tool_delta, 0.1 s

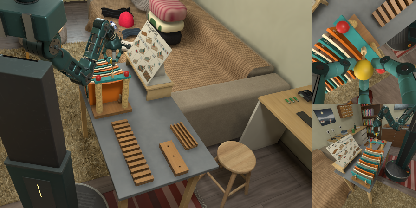R -145 861 1300, 0 100 0, -74 0 -68, 31, tips 0 -24 151, 20 12 152, -20 12 152. Base. Camera 2014, 8 66 75, 99 -11 0

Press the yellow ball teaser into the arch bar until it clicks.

R500500500500500500501t500500500i501500500m499500500 B500500500
